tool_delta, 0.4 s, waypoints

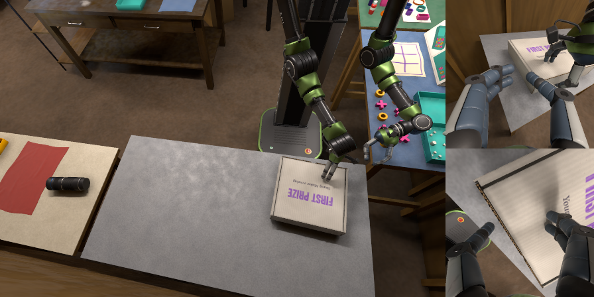R 388 1072 445, -7 96 -25, -53 -25 -81, 86, tips 0 -52 146, 12 51 147, -12 50 146. L 542 1001 453, -60 31 -74, -78 0 63, 20, tips 0 19 146, 12 -17 147, -12 -18 146. Base. Camera 1943, -8 88 47, 100 9 0

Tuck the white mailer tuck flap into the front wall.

R500501495501500500501t500500500i500500500m500498501 L503500497500500500508t500505499i500495500m500495500 B500500500
